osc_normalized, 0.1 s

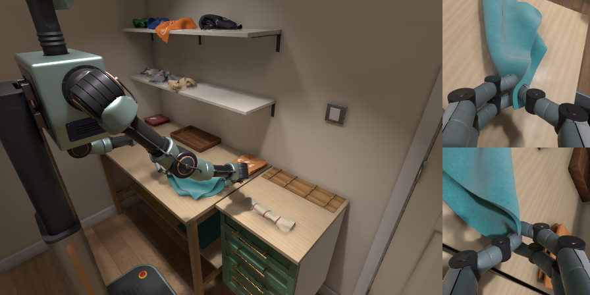R 594 -139 72, 28 70 -66, 57 43 70, 0, tips 0 -2 142, 12 8 146, -12 2 143. L 414 107 78, 17 -63 -76, -93 -35 8, 0, tips 0 7 143, 12 -6 145, -12 -6 145. Base. Camera -109 -893 816, 59 65 -48, 73 -68 -3

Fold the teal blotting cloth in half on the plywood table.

[0.004, -0.003, -0.007, 0.024, -0.006, 0.009, 1.00, 0.000, 0.000, 0.000, 0.000, 0.000, 0.000, 0.000, 0.000, 0.000, 0.000, 0.002, -0.005, -0.011, 0.000, 0.006, 1.00, 0.000, 0.000, 0.000, 0.000, 0.000, 0.000, 0.000, 0.000, 0.000, 0.000, 0.000, 0.000]
